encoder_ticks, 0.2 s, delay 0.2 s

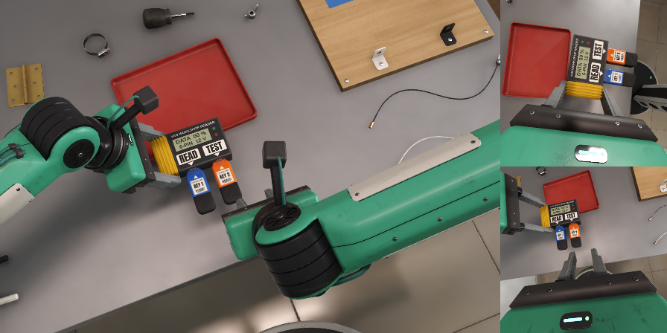R joints 110 -12 -94 115 -108 77 -80, 343 220 976, 44 29 -85, 54 -84 -1, 30. L joints 109 100 -112 133 98 -62 153, 399 375 905, 27 -42 -87, -84 -54 0, 65. Torso joints 558. Camera 128 186 1740, 32 7 -94, 22 -98 1
3300,1914,975,3359,820,2925,1133,30,3283,3191,771,3563,3162,1340,3784,65,558

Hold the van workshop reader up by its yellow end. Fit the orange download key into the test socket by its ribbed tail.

3304,1921,980,3365,827,2929,1132,30,3283,3192,771,3562,3164,1341,3782,55,558
